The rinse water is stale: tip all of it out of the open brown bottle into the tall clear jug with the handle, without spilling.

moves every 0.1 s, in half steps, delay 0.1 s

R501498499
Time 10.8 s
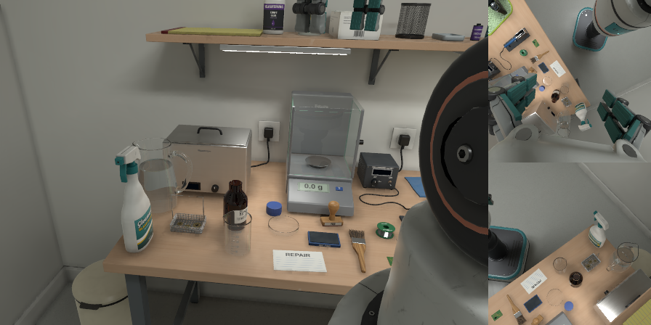C524 R534510388500600500422500437120e546416273

R501502499
R501514499e500516500
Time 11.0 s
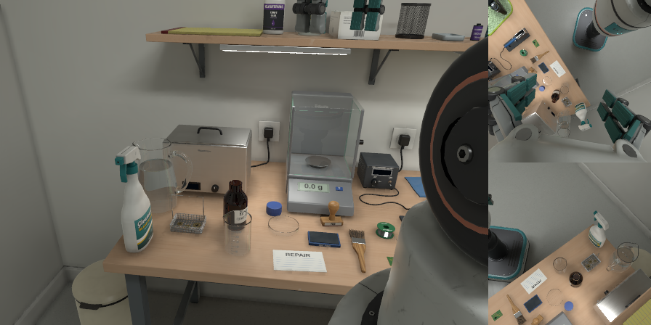C524 R534511389500600500422500438120e546416273

R500530497e500534500
R500542497e500542500
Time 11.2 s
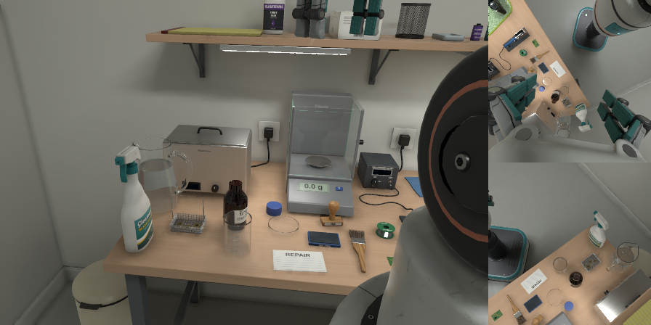C524 R534515389500600500422500438120e546419273

R503546497e500540503
R503546497e500540503
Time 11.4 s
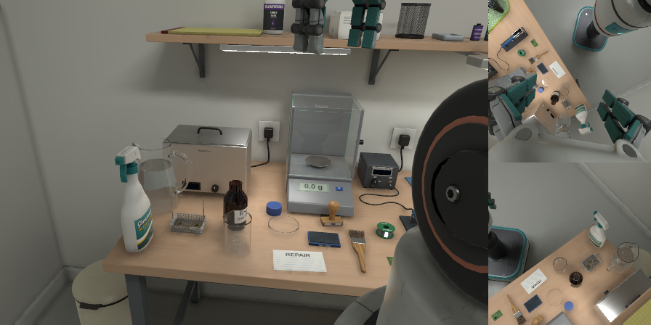C524 R534520388500600500422500437120e546424274

R501540499e500540500
R501536499e500540500
